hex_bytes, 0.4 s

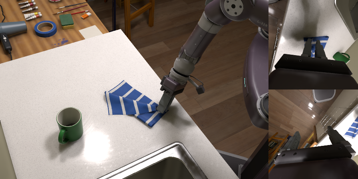R 323 578 986, 0 100 0, -29 0 -96, 94. L 145 831 633, -33 87 -38, -57 -50 -65, 17. Camera 857, 4 76 65, 100 -5 0

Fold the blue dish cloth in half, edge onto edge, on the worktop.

8008008008008008000007F8819745800800800B7D
